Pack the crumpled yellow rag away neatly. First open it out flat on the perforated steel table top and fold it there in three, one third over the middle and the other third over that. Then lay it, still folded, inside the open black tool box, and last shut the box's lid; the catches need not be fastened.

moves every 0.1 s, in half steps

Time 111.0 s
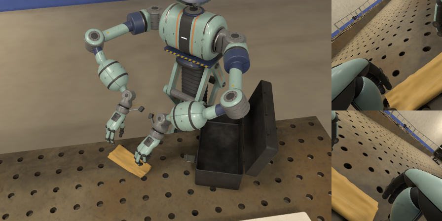C546 R428783486489599491441486420043t515518624i524576625m506575626r490540566e406695570 L462784456494600496573507568036t515479624i524428625m506428625r490460566e559701460

R480468544504492494500 L495480498509540479500
R480468544504492494500 L495478498510540481500
R482468541504494494500 L494478496510540481500
R482470541504494494500e485474538 L497482497508542482500
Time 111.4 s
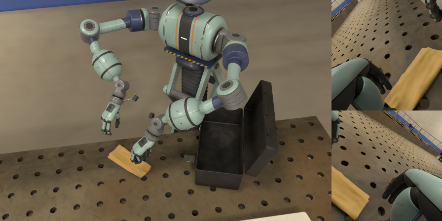C546 R423776495493600494445491417043t515518624i524576625m506575626r490540566e401689581 L462780455509600503590491543036t515479624i524428625m506428625r490460566e554689461

R483472541504494494500e486474537 L497484497508542486500
R484472536502494495500e489478534 L497490499507542491500
R488478535503494497500e494486528 L500498504505544496500
R489476532504494499500e492494531 L501500504503544503500
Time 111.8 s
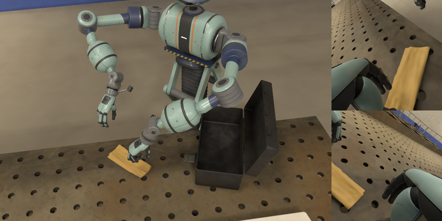C546 R419771502497600495449495414043t515518624i524576625m506575626r490540566e397683591 L460778454517599503598483512036t515479624i524428625m506428625r490460566e552689462

R491478531504494499500e491508531 L503504503503544507500
R492478529504494499500e492502529 L503504501502544512500
R492480529504494499500 L503506501501546513500
R492482529504494499500 L504510500502546512500
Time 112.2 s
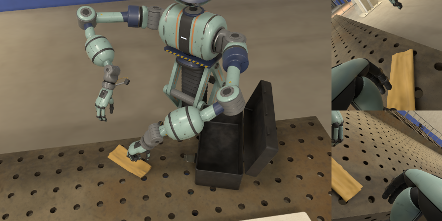C546 R417766508499600498453497412043t515518624i524576625m506575626r490540566e395682600 L460780453510599500597490479036t515479624i524428625m506428625r490460566e555699461

R490480530502494499500 L502506499502546512500
R492480529502494499500 L501506502501546513500
R491482527504494499500e497500520 L501506504501542513500
R496488517 L503502503500526506500
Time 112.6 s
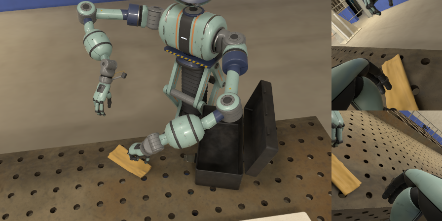C546 R415762514500600499457499410043t515518624i524576625m506575626r490540566e395681609 L459781453501600500586500448036t515479624i524428625m506428625r490460566e555709462

R501496508
hold
hold
hold
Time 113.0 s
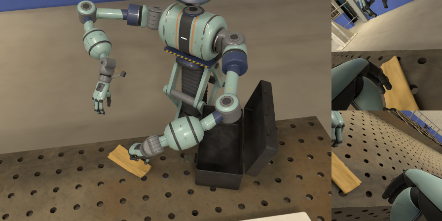C546 R415762515500600500457500410043t515518624i524576625m506575626r490540566e395681610 L459781453500600500583500445036t515479624i524428625m506428625r490460566e554710462

L501498504
Le469500508
Le466486507
L501494502e462478506
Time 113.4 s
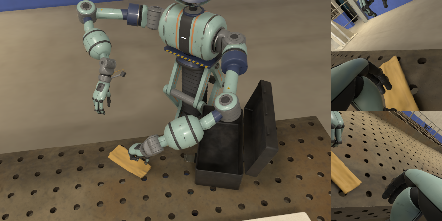C546 R415762515500600500457500410043t515518624i524576625m506575626r490540566e395680610 L459781453500600500583500445036t515479624i524428625m506428625r490460566e553707462

Le460482507
Le462484508
Le461484509
L501496504e457486510
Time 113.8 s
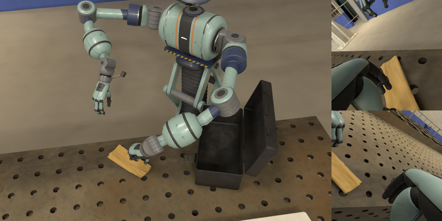C546 R415762515500600500457500410043t515518624i524576625m506575626r490540566e395681610 L459781453501600500584500445036t515479624i524428625m506428625r490460566e550699462

Le457486512
Le459494511
hold
L503498503
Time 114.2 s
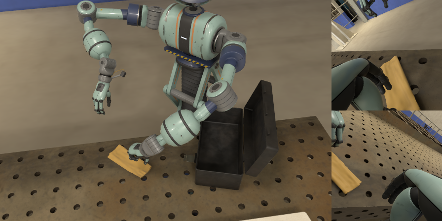C546 R415762515500600500457500410043t515518624i524576625m506575626r490540566e395681610 L459781453501600500583500445036t515479624i524428625m506428625r490460566e547694463

hold
hold
hold
L499532509501506502500t500501500i500499500m500499500
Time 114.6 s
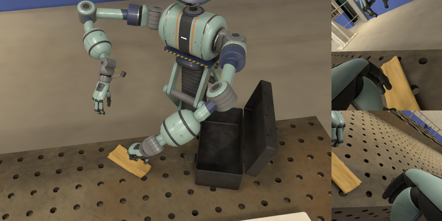C546 R415762515500600500457500410043t515518624i524576625m506575626r490540566e395681610 L459781453501600500584500445036t515479624i524428625m506428625r490460566e547694463

L494564513501512502500e463590521
L493576515500512500500e459608527
L494566513500510500500e459598533
L500552511e463580531
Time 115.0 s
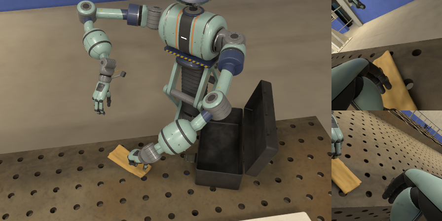C546 R414762515500600500457500410043t515518624i524576625m506575626r490540566e395681610 L456796455500600501579501438038t515479624i524427625m506427625r490460566e543710466

L505532507e471560526
L506516504498500501500
hold
Lt500500501m500500501
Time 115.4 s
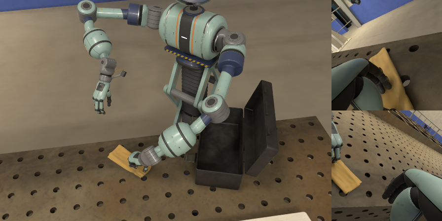C546 R415762515500600500457500410043t515518624i524576625m506575626r490540566e395680609 L456799455499600501578501438038t515479624i524427625m506427625r490460566e542715467

hold
Lt500501501m500499501
Li500500501
Lt500499500m500502500
